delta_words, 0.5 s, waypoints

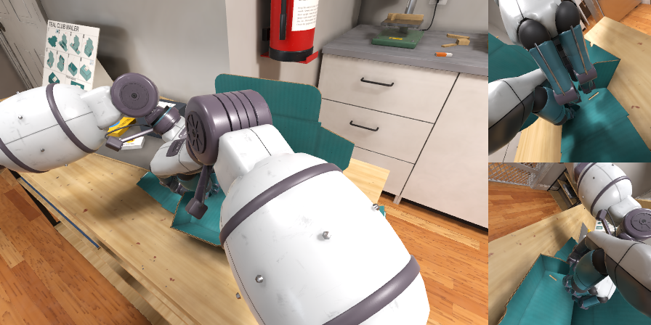R -117 364 376, 10 94 34, -90 -6 43, 21, tips 21 38 153, 30 79 155, 6 79 154. L -90 414 443, 13 97 18, -90 4 42, 0, tips 21 -49 153, 30 -66 154, 5 -67 154. Base. Camera 441, -2 62 79, 100 3 0

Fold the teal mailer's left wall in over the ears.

R right 46 up 64 near 48 tipnear 2 ccw 1 tipleft 3 open 3t500498500i500501500m500501500 L left 1 down 10 away 1 tipaway 0 open 1t503475490i499517492m501508496 B500500500
